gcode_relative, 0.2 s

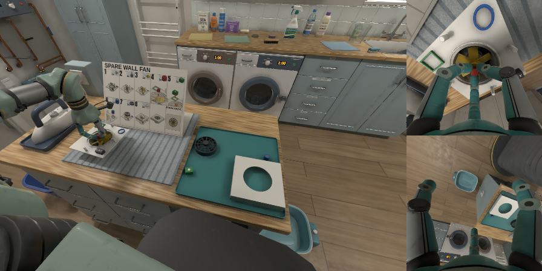R 368 -371 339, 0 0 -100, 0 100 0, 142, tips 0 -82 147, 71 41 147, -71 41 147. L 388 625 73, 1 0 -100, -5 -100 0, 11, tips 0 13 145, 10 -7 145, -14 -7 145. Base. Head 22 45. Camera 97 29 564, 65 27 -71, 38 -93 0

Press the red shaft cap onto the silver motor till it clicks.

T2 G91 G1 X0.3 Y0.1 Z4.7 A0.0 B0.0 C0.0 S0.0
